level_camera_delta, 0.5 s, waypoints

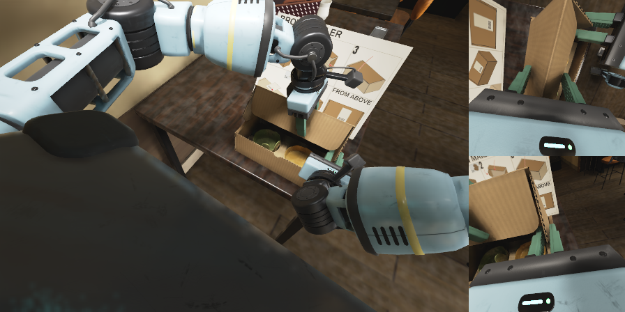R 262 433 284, 54 32 78, 83 0 -56, 12. L 192 388 360, 28 96 -2, -55 15 -83, 60. Base. Head 35 57. Camera 567, 0 84 55, 100 0 0

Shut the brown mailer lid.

R497499497500500499513 L500502500500500500499 B500500500
